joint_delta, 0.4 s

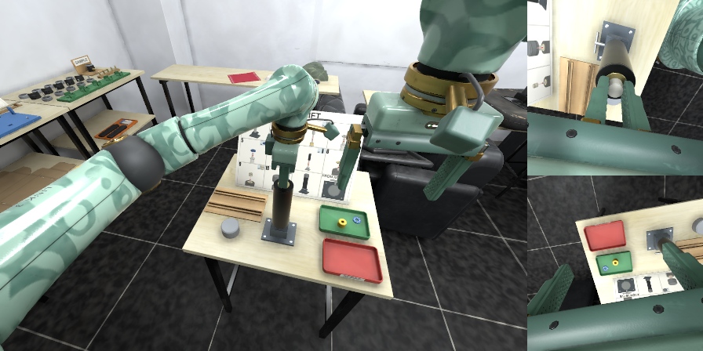R joints 131 35 -99 113 -96 109 -139, 393 -124 1149, 0 0 -100, 0 100 0, 110. L joints 86 8 -68 76 124 -136 21, 527 26 1009, 0 1 -100, -100 5 0, 17. Torso joints 320. Base. Head 9 43. Camera 156 14 1362, 73 12 -68, 16 -99 0

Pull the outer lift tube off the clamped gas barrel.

R500501501502500500501500 L510501497501512498506483 B500500500
